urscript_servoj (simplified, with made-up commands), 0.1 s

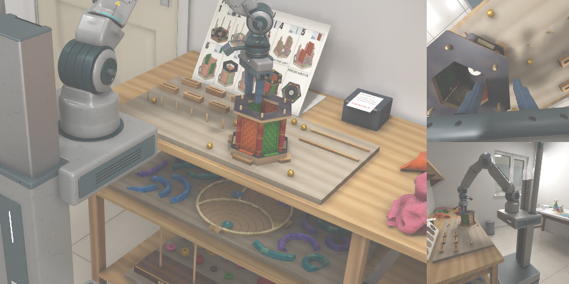R joints -10 41 -45 109 39 47 -26, 500 -197 163, 0 0 -100, 50 86 0, 50. Torso joints 586. Base. Camera -1044 -1118 1027, 72 49 -50, 58 -81 5
servoj([-0.1728, 0.7164, -0.7862, 1.9048, 0.6869, 0.8141, -0.4597])
rq_move(138)
set_torso([0.586])
set_base([0.000, 0.000, 0.0000])

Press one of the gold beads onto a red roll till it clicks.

servoj([-0.1768, 0.7091, -0.7915, 1.9041, 0.6797, 0.8203, -0.4557])
set_base([0.000, 0.000, 0.0001])
